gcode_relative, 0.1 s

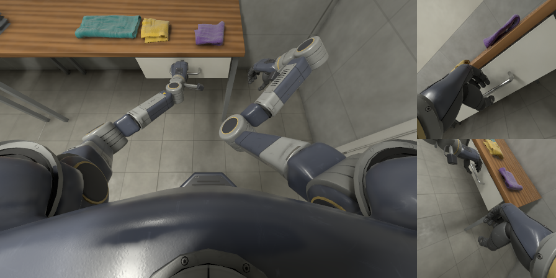R 540 -206 815, 0 0 -100, 76 64 0, 37, tips 15 21 124, 20 73 125, 4 73 125, -13 73 122, -27 75 109. L 692 119 725, 57 0 -82, -82 1 -57, 30, tips 15 -25 124, 21 -69 125, 4 -69 125, -13 -70 122, -27 -72 109. Base. Head 0 69. Camera 90 0 1326, 36 0 -93, 0 -100 0

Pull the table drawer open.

T1 G91 G1 X0.0 Y0.0 Z0.0 A0.0 B0.0 C0.0 S36.9
T2 G91 G1 X0.0 Y0.0 Z0.0 A-0.1 B-0.1 C0.3 S29.8
